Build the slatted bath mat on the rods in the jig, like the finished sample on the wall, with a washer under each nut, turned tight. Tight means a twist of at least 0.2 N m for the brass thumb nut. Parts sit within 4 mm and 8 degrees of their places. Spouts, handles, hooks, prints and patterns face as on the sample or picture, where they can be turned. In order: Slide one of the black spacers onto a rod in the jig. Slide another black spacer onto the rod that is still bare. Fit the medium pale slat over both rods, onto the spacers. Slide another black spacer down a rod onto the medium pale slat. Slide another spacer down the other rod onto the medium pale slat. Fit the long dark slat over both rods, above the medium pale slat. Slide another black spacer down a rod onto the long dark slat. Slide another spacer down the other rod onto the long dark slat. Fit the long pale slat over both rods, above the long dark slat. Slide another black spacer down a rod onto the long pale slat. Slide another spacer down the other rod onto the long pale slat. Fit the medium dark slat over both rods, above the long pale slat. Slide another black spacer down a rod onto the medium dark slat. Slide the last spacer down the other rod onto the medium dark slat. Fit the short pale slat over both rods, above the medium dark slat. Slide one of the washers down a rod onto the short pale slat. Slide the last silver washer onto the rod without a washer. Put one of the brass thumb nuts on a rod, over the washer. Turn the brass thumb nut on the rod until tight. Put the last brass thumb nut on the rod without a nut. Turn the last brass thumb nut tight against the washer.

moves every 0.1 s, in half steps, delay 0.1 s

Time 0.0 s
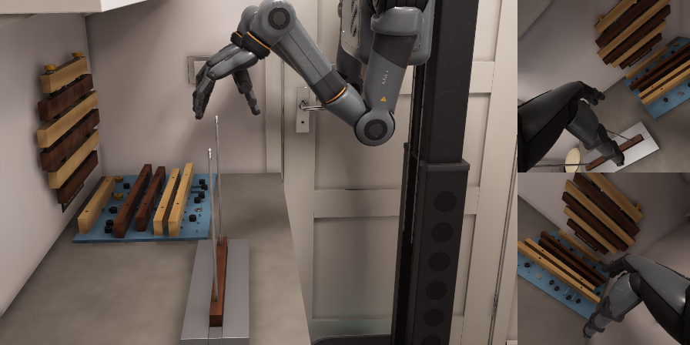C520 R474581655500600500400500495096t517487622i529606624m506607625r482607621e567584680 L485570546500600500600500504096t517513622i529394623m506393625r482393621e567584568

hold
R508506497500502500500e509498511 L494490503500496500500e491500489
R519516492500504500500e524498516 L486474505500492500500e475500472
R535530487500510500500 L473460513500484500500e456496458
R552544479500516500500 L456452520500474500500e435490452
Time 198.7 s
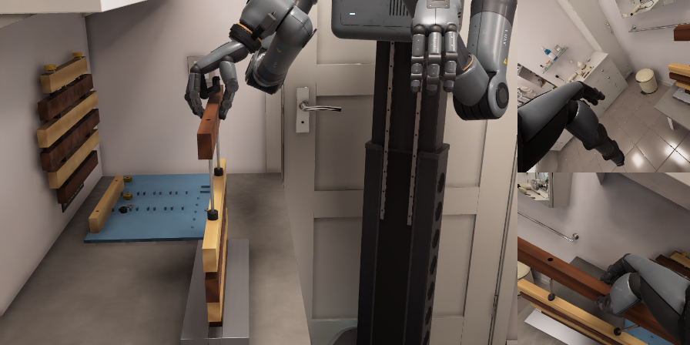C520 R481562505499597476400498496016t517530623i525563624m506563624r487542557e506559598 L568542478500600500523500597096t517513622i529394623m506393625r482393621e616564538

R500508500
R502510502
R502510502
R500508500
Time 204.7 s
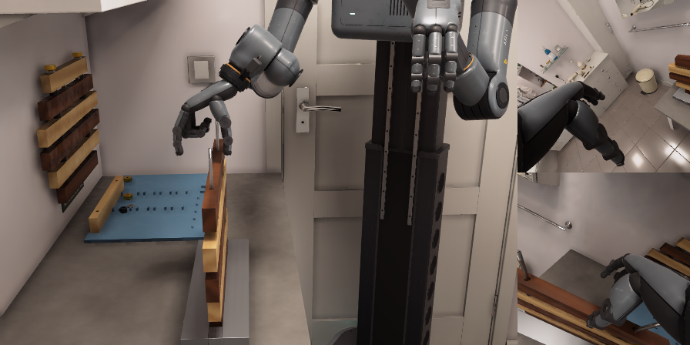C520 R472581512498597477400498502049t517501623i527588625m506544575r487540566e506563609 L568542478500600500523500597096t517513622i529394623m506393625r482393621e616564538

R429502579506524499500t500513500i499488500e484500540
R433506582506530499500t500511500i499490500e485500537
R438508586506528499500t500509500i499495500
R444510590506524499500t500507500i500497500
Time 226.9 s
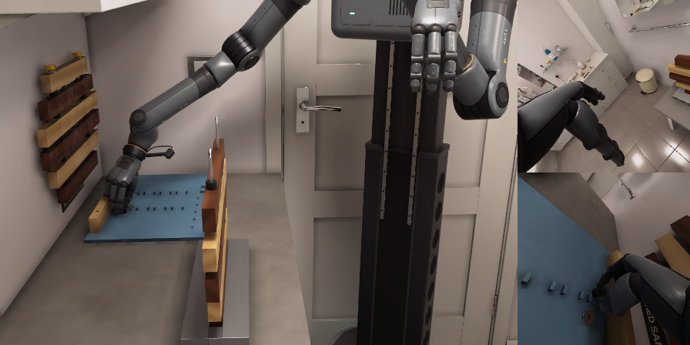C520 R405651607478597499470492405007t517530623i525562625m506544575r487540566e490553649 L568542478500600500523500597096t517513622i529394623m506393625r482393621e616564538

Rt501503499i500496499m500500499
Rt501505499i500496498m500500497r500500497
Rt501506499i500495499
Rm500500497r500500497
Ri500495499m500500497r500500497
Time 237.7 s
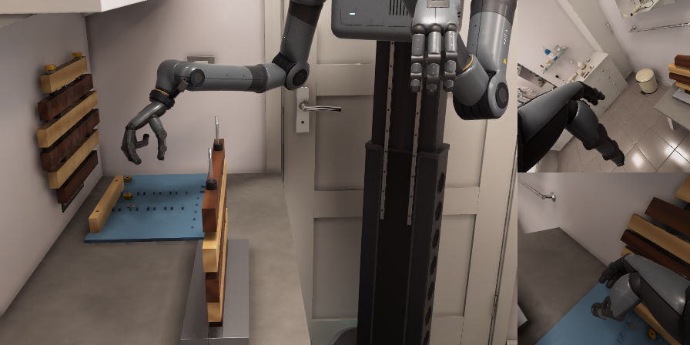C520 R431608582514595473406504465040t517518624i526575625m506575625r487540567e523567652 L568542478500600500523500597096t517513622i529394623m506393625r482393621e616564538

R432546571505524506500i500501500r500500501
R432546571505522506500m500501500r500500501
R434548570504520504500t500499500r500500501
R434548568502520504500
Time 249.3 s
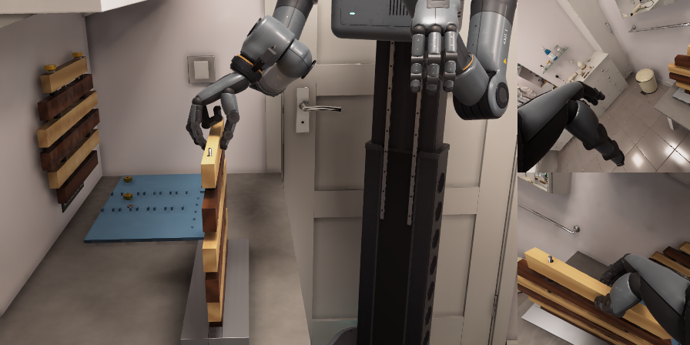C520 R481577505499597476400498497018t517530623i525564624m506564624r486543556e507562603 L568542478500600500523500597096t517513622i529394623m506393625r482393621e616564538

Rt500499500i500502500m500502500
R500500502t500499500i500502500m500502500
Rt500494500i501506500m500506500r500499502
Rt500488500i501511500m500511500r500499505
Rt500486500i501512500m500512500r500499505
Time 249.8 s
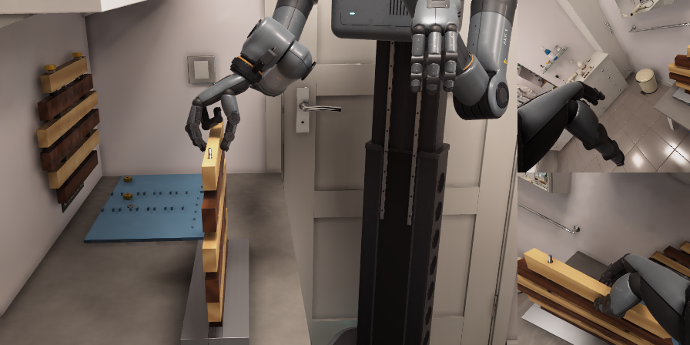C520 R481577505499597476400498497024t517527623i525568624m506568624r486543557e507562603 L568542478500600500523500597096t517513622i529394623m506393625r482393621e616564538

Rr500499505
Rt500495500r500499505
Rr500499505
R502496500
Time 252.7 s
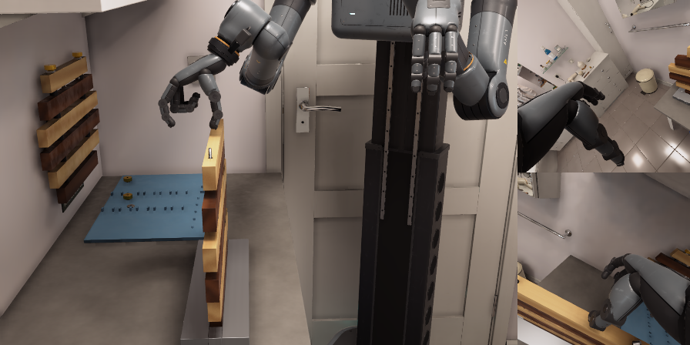C520 R467569513499597477400498497039t517507620i527582616m506544575r487541566e502561606 L568542478500600500523500597096t517513622i529394623m506393625r482393621e616564538

R415524558504500502500t500510491i499490496e475498555
R419528560504500502500t500509496i500498499e479498554
R423530563506500501500t500503499i500497500
R426534565506498501500t500503500i500498500
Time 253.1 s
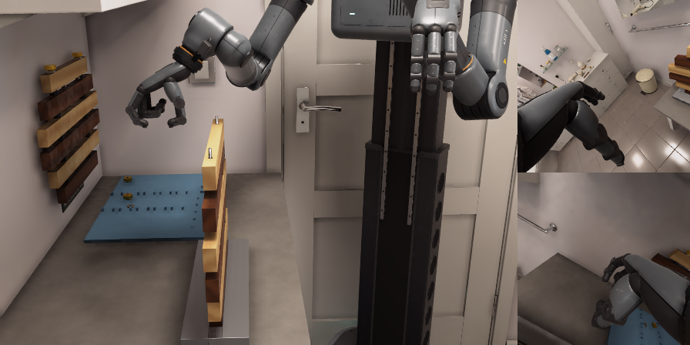C520 R449575526498598481400498496021t517520608i526572609m506544575r487541566e496560618 L568542478500600500523500597096t517513622i529394623m506393625r482393621e616564538

R428538567506498501500t500502500
R432542569t500499500
R438546572504500502500t500502499i500496499m500500498r500500499e495494557
R444550573506500501500t500499500i500499500m500500499r500499500e495492557
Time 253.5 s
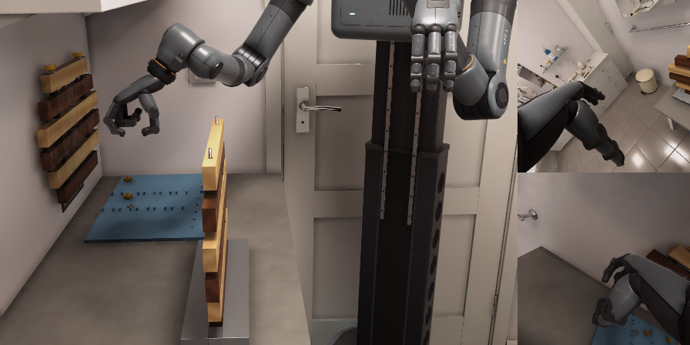C520 R433584541498599484400497494019t517521608i526570609m506544575r487541566e494560630 L568542478500600500523500597096t517513622i529394623m506393625r482393621e616564538

R451554575506500501500t500503499i500498499m500500499r500500499
R459558576t500501500i500502500m500500501r500500501
R467562577504500502500
R471564579506498501500
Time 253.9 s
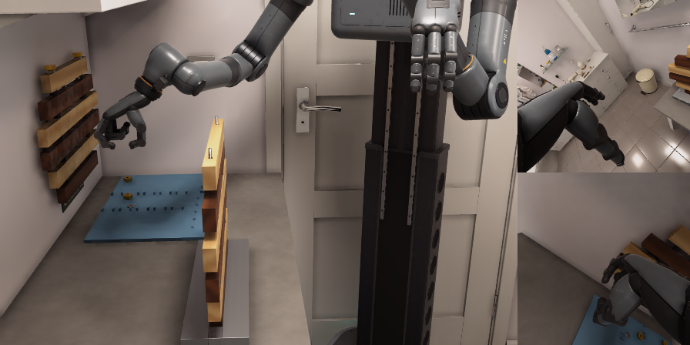C520 R423596558498599488400497494016t518523607i526569608m506544575r487540566e495559642 L568542478500600500523500597096t517513622i529394623m506393625r482393621e616564538

R475564579506498499500
R477564578504500500500
R477564580506500501500
R477564580506500501500e509490537
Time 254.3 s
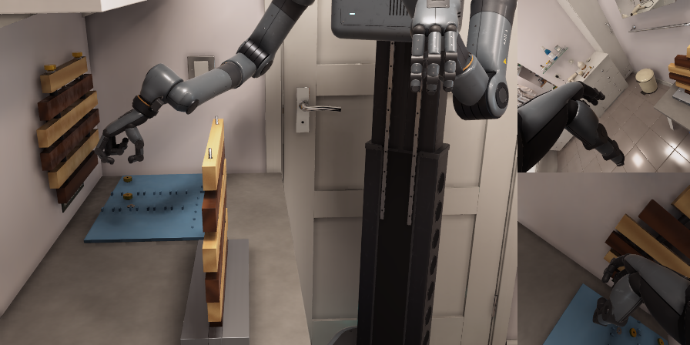C520 R417611576498600492400497493017t518523607i526570609m506544575r487540567e498558652 L568542478500600500523500597096t517513622i529394623m506393625r482393621e616564538

R479562582504500502500
R481562582504500502500
R484560584
R486560586504498500500
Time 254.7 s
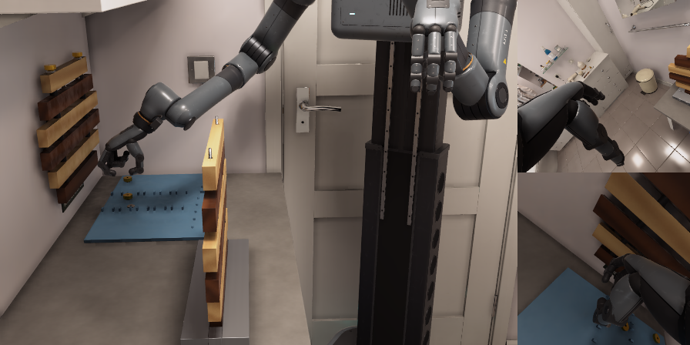C520 R412625594497600496400497493017t518523607i526570609m506544575r487540567e501556659 L568542478500600500523500597096t517513622i529394623m506393625r482393621e616564538

R488560585
R487560581504500502500
R490568569
R493568551
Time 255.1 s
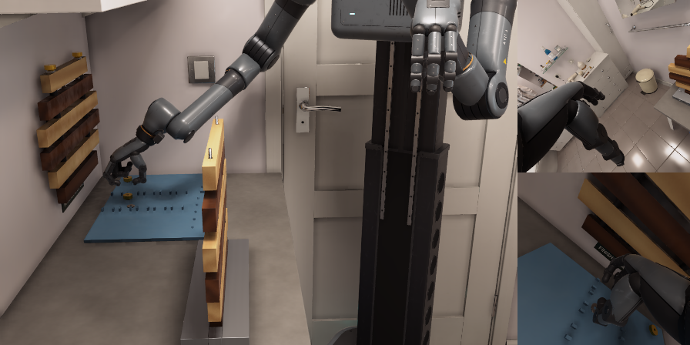C520 R409639613497600499400497492017t518523607i526570609m506544575r487540567e503555663 L568542478500600500523500597096t517513622i529394623m506393625r482393621e616564538

R497554528
R501536510
R500518500
hold
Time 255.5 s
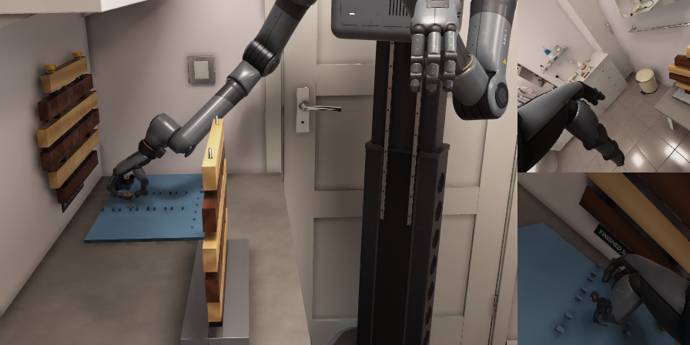C520 R408649618497600499400497492017t518523607i526570609m506544575r487540567e504558658 L568542478500600500523500597096t517513622i529394623m506393625r482393621e616564538

R500500500
hold
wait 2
R500514500502498500500
R500526502
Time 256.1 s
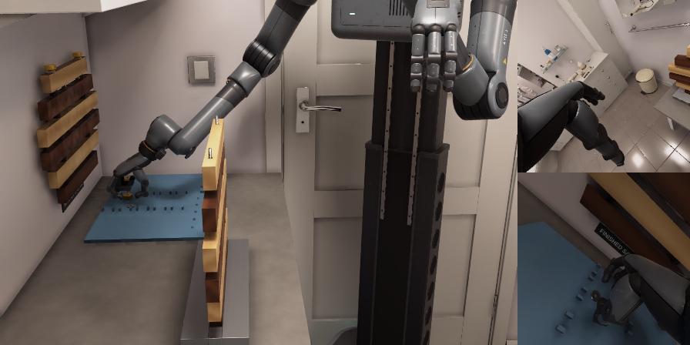C520 R408650618497600499400497492017t518523607i526570609m506544575r487540567e504559657 L568542478500600500523500597096t517513622i529394623m506393625r482393621e616564538

R500530502
R502526500
R502516500
hold
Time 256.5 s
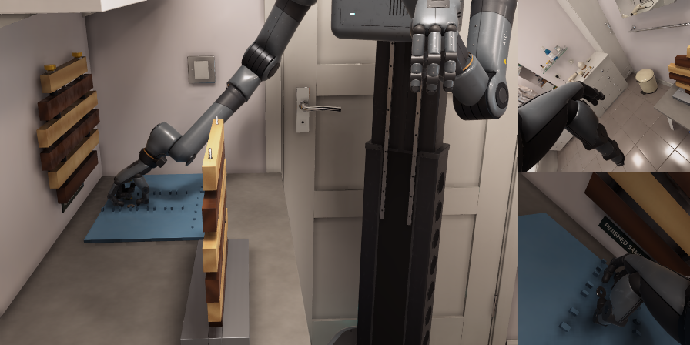C520 R408656618497600500400497491017t518523607i526570609m506544575r487540567e503560652 L568542478500600500523500597096t517513622i529394623m506393625r482393621e616564538

hold
hold
Rt500502501i500498501
Rt500505500i500496500
Ri500495500
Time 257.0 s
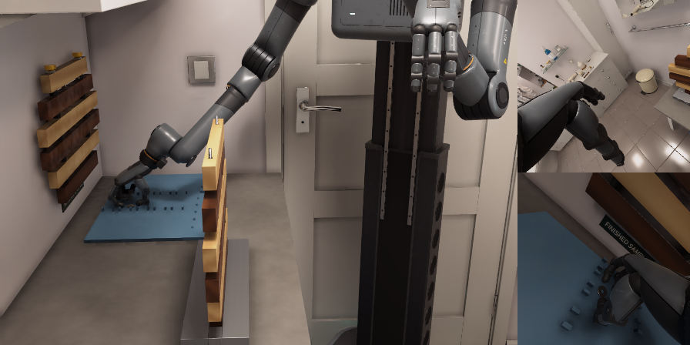C520 R408656618497600500400497491017t517523607i526569609m506544575r487540567e503561652 L568542478500600500523500597096t517513622i529394623m506393625r482393621e616564538

Rt500504500i499495500
R498500500i500495500
Rt500502500i500495500
Rt500503500i499495500
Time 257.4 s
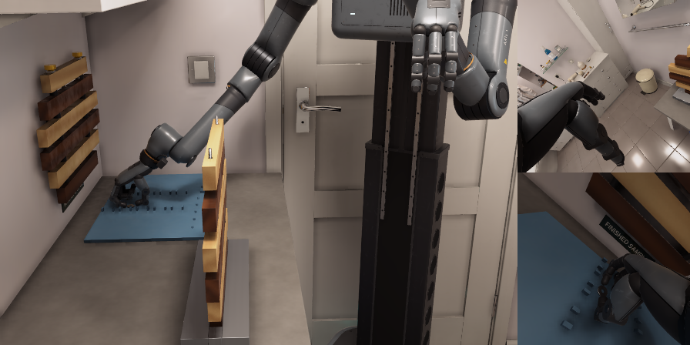C520 R408656618497600500400497491010t517527607i525563609m506544575r487540567e503561652 L568542478500600500523500597096t517513622i529394623m506393625r482393621e616564538

Rt500503500i500495500
Rt500499500i500499499
Rt501502499i500497498m500500498r500500498
Rt501503498i500497497m500500497r500500497
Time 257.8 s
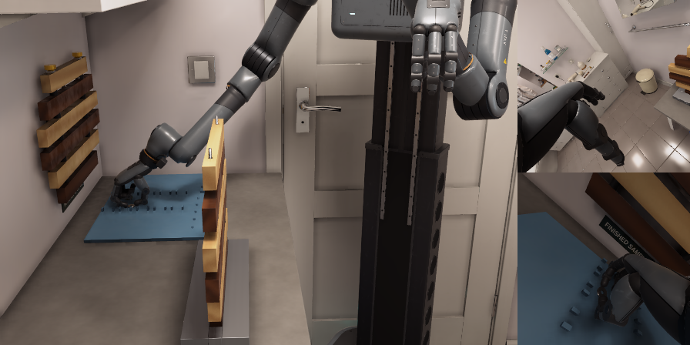C520 R408656618497600500400497491007t517528608i525560610m506544575r487540567e503561652 L568542478500600500523500597096t517513622i529394623m506393625r482393621e616564538

Rt501504499i500496498m500500497r500500497
Rt500503499m500500497r500500497
Rm500500497r500500497
Rm500500497r500500497
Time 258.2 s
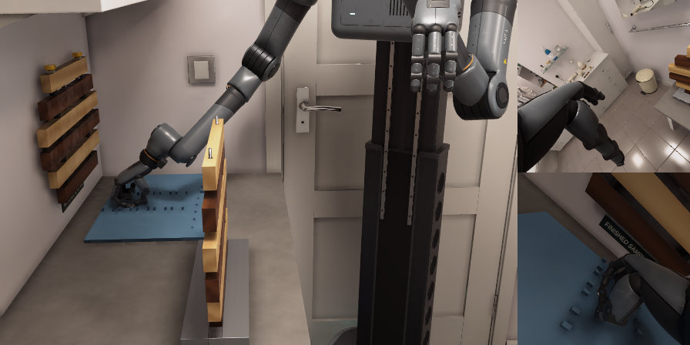C520 R408656618497600500400497491007t517529607i525561609m506544571r487540563e503561652 L568542478500600500523500597096t517513622i529394623m506393625r482393621e616564538

R500500500
R500494500m500500497r500501497
R500486500
R500478500
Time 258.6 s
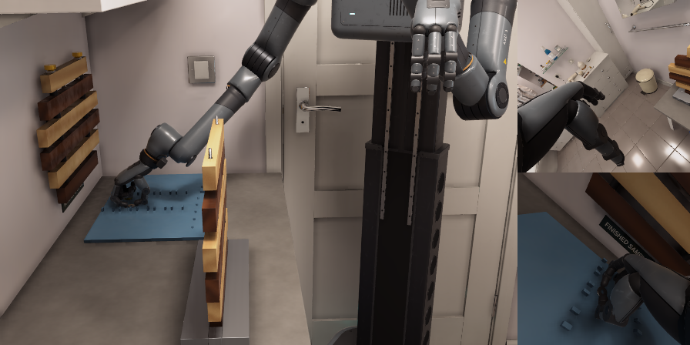C520 R408655618497600500400497491007t517529608i525560609m506544568r487541560e503560652 L568542478500600500523500597096t517513622i529394623m506393625r482393621e616564538

R500470500m500501498r500501499
R503452492
R508434477500498500500
R518426456500492500500
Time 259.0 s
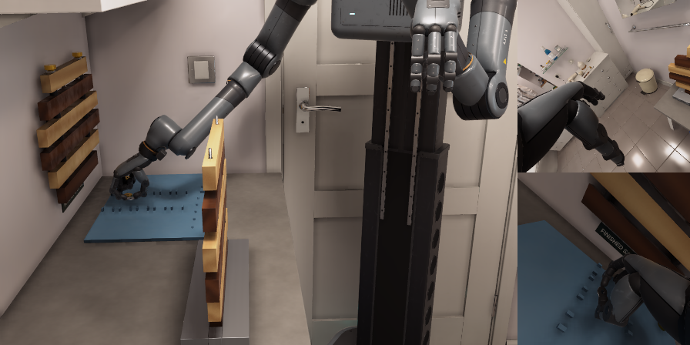C520 R409648617497600500400497491007t517529608i525560609m506545565r487542558e504558658 L568542478500600500523500597096t517513622i529394623m506393625r482393621e616564538

R526428435500488500500
R529428427500488498500e492484521
R531430425500486498500e487484515
R529432425500486500500e487486507
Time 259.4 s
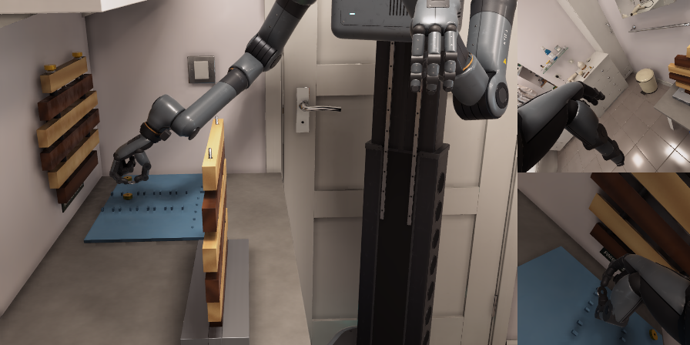C520 R414632605497600499401497484007t517529608i525560609m506545565r487542558e504555665 L568542478500600500523500597096t517513622i529394623m506393625r482393621e616564538

R529434425500486500500
R531434423500484500500
R533436421500484498500
R533440417500484498500
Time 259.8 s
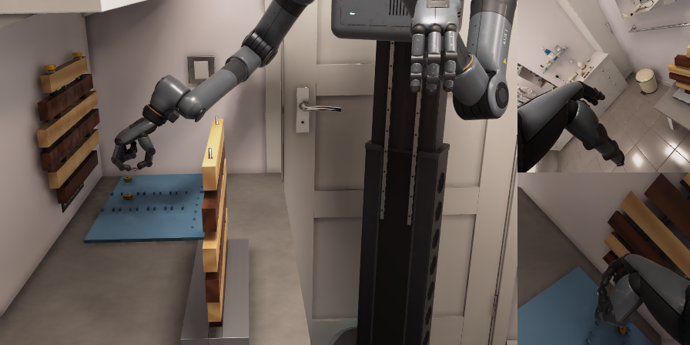C520 R421617588497600499404497473007t517529608i525560609m506545565r487542558e501553666 L568542478500600500523500597096t517513622i529394623m506393625r482393621e616564538

R532444415500484500500
R532446415500482500500
R534450415500480500500e469498465
R534452413500480500500e468498461
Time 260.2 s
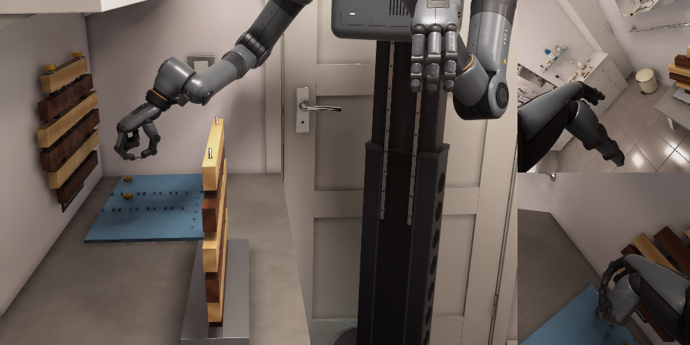C520 R429604570497600499408497461007t517529608i525560609m506545565r487542558e496553660 L568542478500600500523500597096t517513622i529394623m506393625r482393621e616564538

R534454411500480498500e470500453
R536456410498480498500e473500446
R538458410498482500500
R538460408500482500500
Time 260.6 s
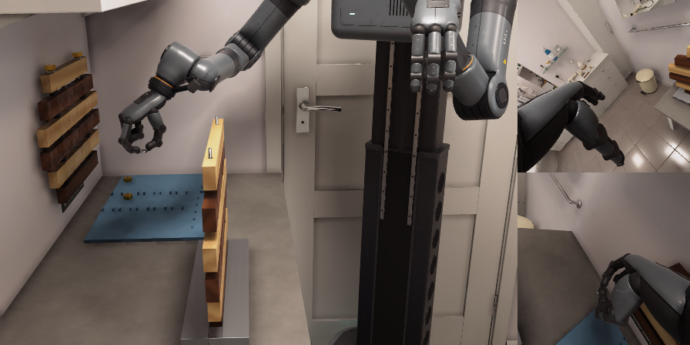C520 R437594550497600499415497447007t517529608i525560609m506545565r487542558e490553649 L568542478500600499523500597096t517513622i529394623m506393625r482393621e616564538

R538462408500480500500
R540462410500480500500
R542462412500480500500
R544462412498480500500
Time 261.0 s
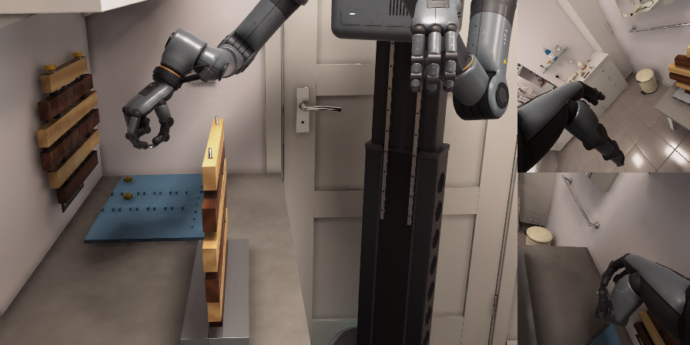C520 R445586530497600499424497435007t517529608i525560609m506545565r487542558e485553634 L568542478500600499523500597096t517513622i529394623m506393625r482393621e616564538

R544462412498480498500
R548462413500482498500
R552464415500486500500
R555466417500488500500
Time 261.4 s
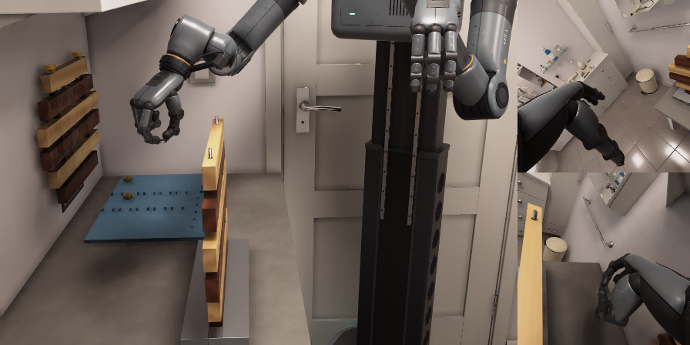C520 R455577510498600498434497425007t517529608i525560609m506545565r487542558e484551617 L568542478500600499523500597096t517513622i529394623m506393625r482393621e616564538

R557466416498488500500e505478427
R561468420498486500500
R563470424500486500500
R561472426500488500500
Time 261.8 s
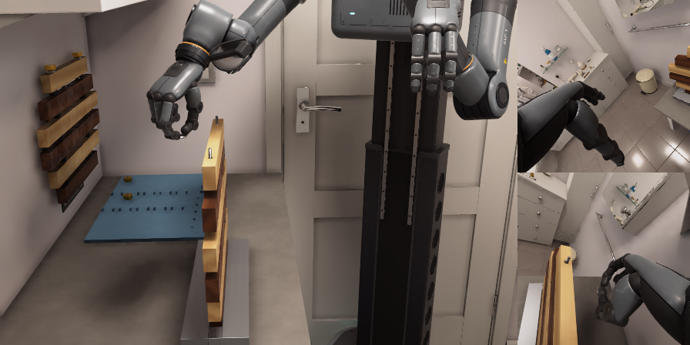C520 R468570492498600498442497419007t517529608i525560609m506545565r487542558e485546601 L568542478500600499523500597096t517513622i529394623m506393625r482393621e616564538

R556478433498490500500
R540498454498492500500
R520516476
R507514491
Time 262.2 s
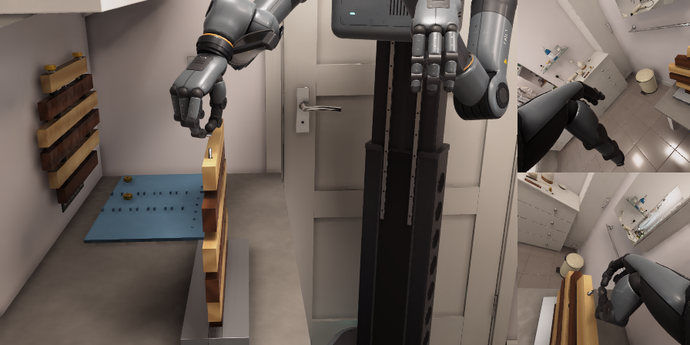C520 R480566478498600498449497414007t517529608i525560609m506545565r487542558e490542588 L568542478500600500523500597096t517513622i529394623m506393625r482393621e616564538

hold
R500502502
hold
hold
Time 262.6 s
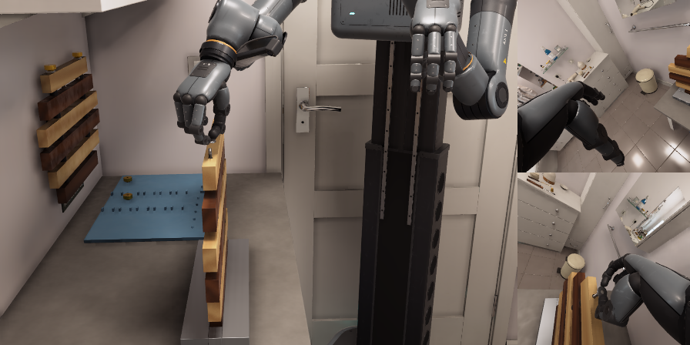C520 R480568477498600497449497414007t517529608i525560609m506545565r487542558e491542587 L568542478500600500523500597096t517513622i529394623m506393625r482393621e616564538

hold
R500506500
R498512498
R498512498
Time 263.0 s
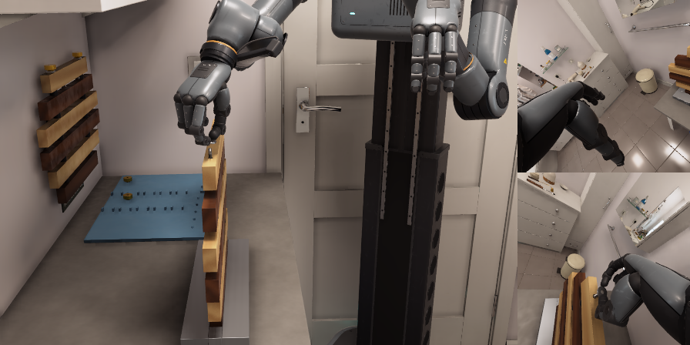C520 R480569476498600497449497414007t517529608i525560609m506545565r487542558e491542587 L568542478500600500523500597096t517513622i529394623m506393625r482393621e616564538

R500510500
R502510500
R502510500
hold
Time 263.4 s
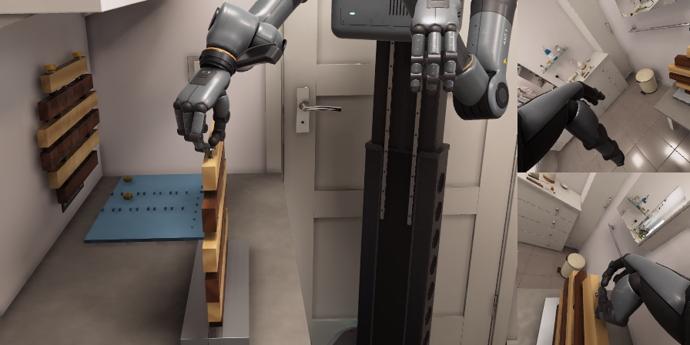C520 R480572476498600497449497414007t517529608i525560609m506545565r487542558e491543587 L568542478500600500523500597096t517513622i529394623m506393625r482393621e616564538

hold
hold
R498504500
R498510500
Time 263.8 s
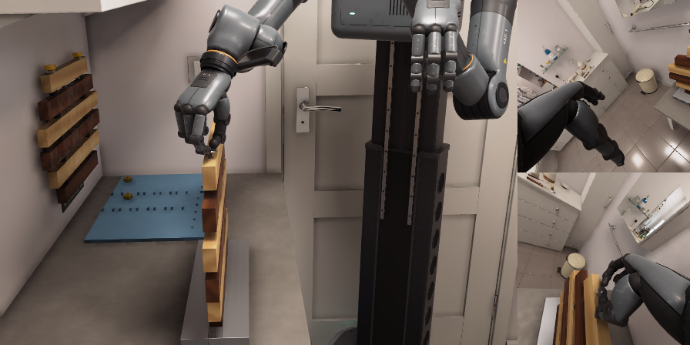C520 R480572476498600497449497414007t517529608i525560609m506545565r487542558e492543587 L568542478500600500523500597096t517513622i529394623m506393625r482393621e616564538

R500514502
R500512502t501503499i500497499
Rt500501500i500499500
Rt500499500i500501500
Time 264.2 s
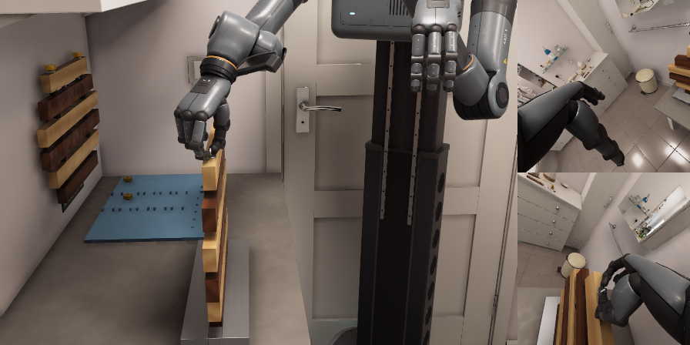C520 R480575476498600497449497414007t517529608i525560609m506545565r487542558e492544588 L568542478500600500523500597096t517513622i529394623m506393625r482393621e616564538

Rt500498500i500502500
Rt500497500i500503500
Rt500493501i501508500m500499504r500499503
Rt500496500m500500506r500499505
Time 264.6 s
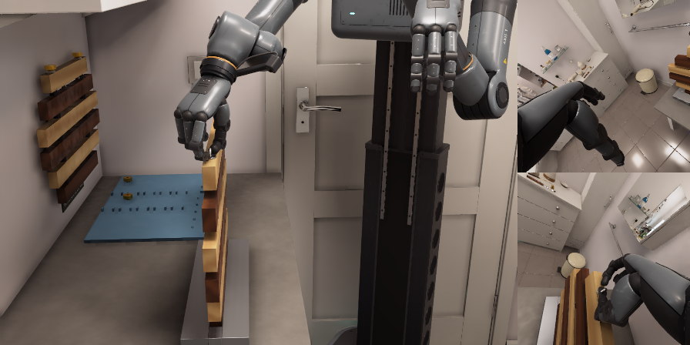C520 R480575476498600497449497414011t517526608i525563609m506545565r487542558e492544588 L568542478500600500523500597096t517513622i529394623m506393625r482393621e616564538

R500500500t500499500m500500506r500498506
Rm500500505r500499505
Rm500499504
Rr500500502
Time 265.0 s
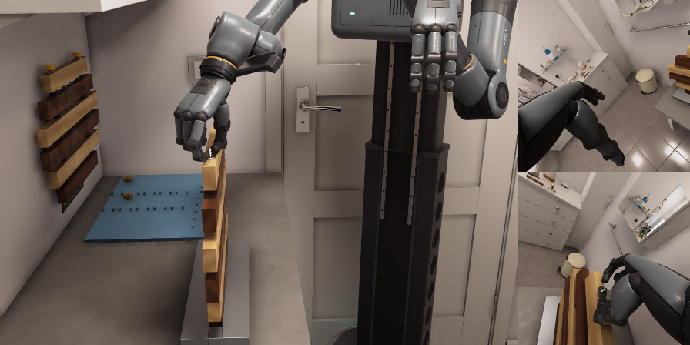C520 R480575476498600497449497414016t517523608i526569609m506544573r487540565e492544588 L568542478500600500523500597096t517513622i529394623m506393625r482393621e616564538

hold
hold
R500482500t500499500
R501464506
R493460533500504502500
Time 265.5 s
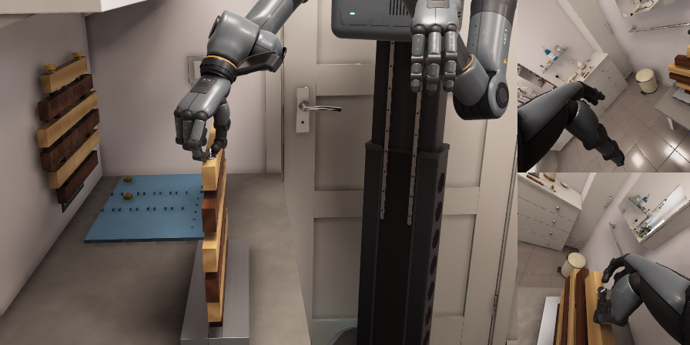C520 R480574476498600497449497414016t517523608i526569609m506543574r487540566e492544588 L568542478500600500523500597096t517513622i529394623m506393625r482393621e616564538

R486468566500510502500
R478478588500514500500e474522567
R475486601500516498500e475522577
R471490605502520500500
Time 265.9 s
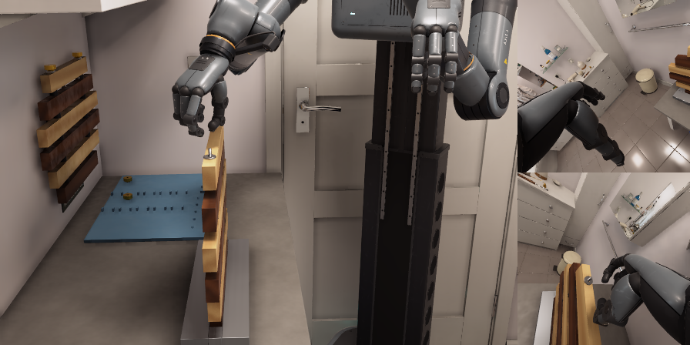C520 R478567488497600497444496417017t517523608i526569609m506544574r487540566e488547597 L568542478500600500523500597096t517513622i529394623m506393625r482393621e616564538

R473494605502520500500
R473494605502520500500
R473494605502522500500
R471496603502524500500
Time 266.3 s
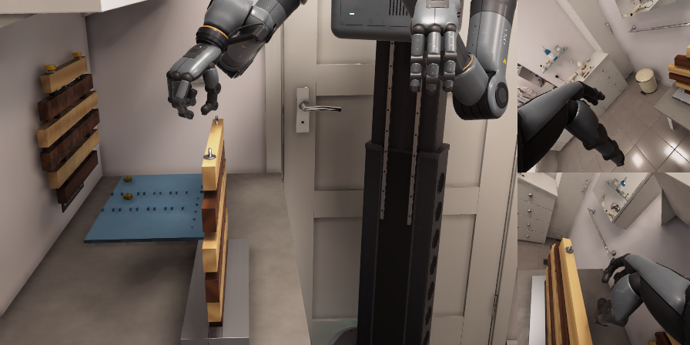C520 R472565512497600497432496427017t517523608i526569609m506544574r487540566e485552615 L568542478500600500523500597096t517513622i529394623m506393625r482393621e616564538

R471498605502524500500
R469498605500526498500
R469498603500526498500e511502581
R471502603502526500500
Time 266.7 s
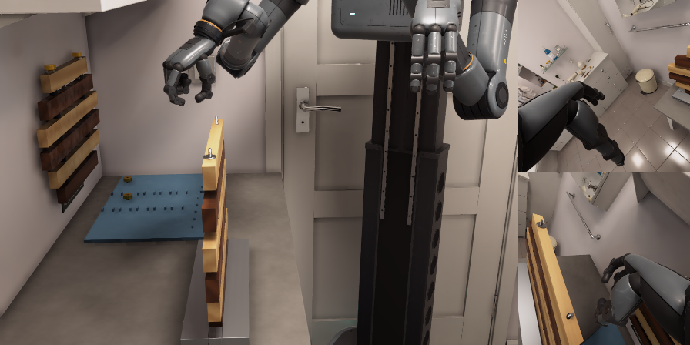C520 R466564534497600497420496440017t517523608i526569609m506544574r487540566e487554633 L568542478500600500523500597096t517513622i529394623m506393625r482393621e616564538

R471508603502528500500
R475518603502528500500
R481532600502528500500
R487548594502528500500
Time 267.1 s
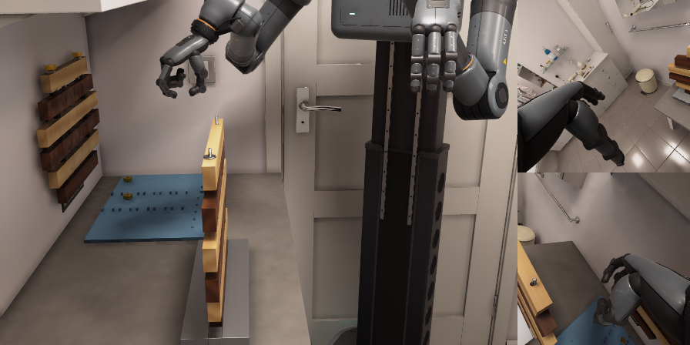C520 R460566557497600498410497458017t517523608i526569609m506544574r487540566e493555651 L568542478500600500523500597096t517513622i529394623m506393625r482393621e616564538

R492560585502528500500
R497570579502530502500e558496561
R501580572500534502500e557496551
R504586564500532500500
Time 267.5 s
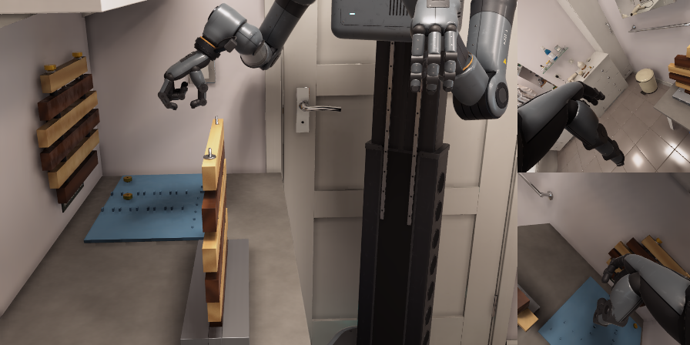C520 R458578576497600499402497478017t517523608i526569609m506544574r487540566e506554667 L568542478500600500523500597096t517513622i529394623m506393625r482393621e616564538

R507588558500530500500
R511590553500528500500
R513592549502524500500e546500516
R514596547500522500500e539500510
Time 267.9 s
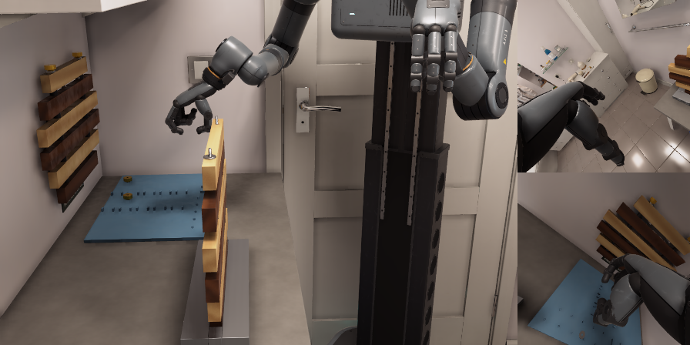C520 R459598589497600499400497502017t517523608i526569609m506544574r487540566e519555674 L568542478500600500523500597096t517513622i529394623m506393625r482393621e616564538

R514596547500522500500e537504507
R514594547500522500500e534506501
R514594545500520500500e532508497
R514596545500518500500e528508493
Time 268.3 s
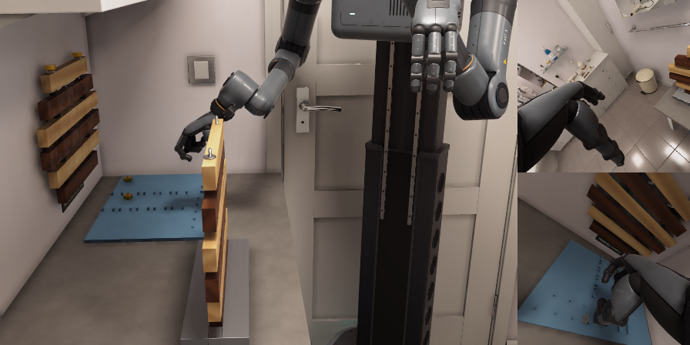C520 R462619600497600500402497519017t517523608i526569609m506544574r487540566e527556675 L568542478500600500523500597096t517513622i529394623m506393625r482393621e616564538

R512594541500516500500e521510488
R509590533500512500500e513512485
R508584525500508500500e504514482
R505562514500504500500e501512484
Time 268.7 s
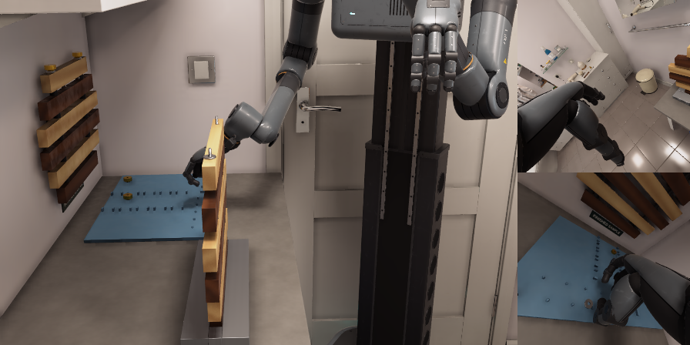C520 R464640609498600500405498531017t517523608i526569609m506544574r487540566e532558673 L568542478500600500523500597096t517513622i529394623m506393625r482393621e616564538

R501538506e499508488
R500518500e497504492
R502506500
hold
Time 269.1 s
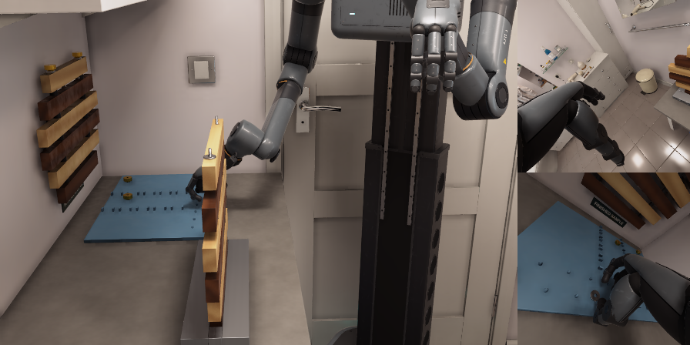C520 R465650610497600500406498533017t517523608i526569609m506544574r487540566e531560670 L568542478500600500523500597096t517513622i529394623m506393625r482393621e616564538

hold
hold
R498514500
R498526502
R500528500500502500500
